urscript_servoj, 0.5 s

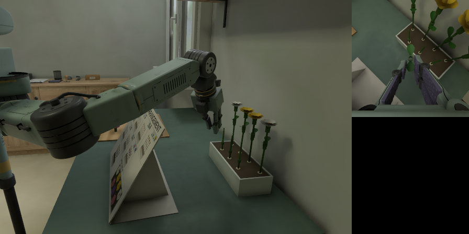R joints 56 96 -74 89 -79 76 -10, 844 -26 204, 35 35 -87, 70 -71 0, 18. Torso joints 611. Base. Camera 565 -708 465, 20 93 -31, 98 -21 2
servoj([0.9843, 1.6695, -1.2925, 1.5577, -1.3785, 1.3334, -0.1756])
rq_move(217)
set_torso([0.611])
set_base([0.000, 0.000, 0.0000])

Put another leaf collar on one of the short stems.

servoj([1.0216, 1.6522, -1.2791, 1.4213, -1.3467, 1.3787, -0.3520])
rq_move(221)
set_base([0.000, 0.000, 0.0002])
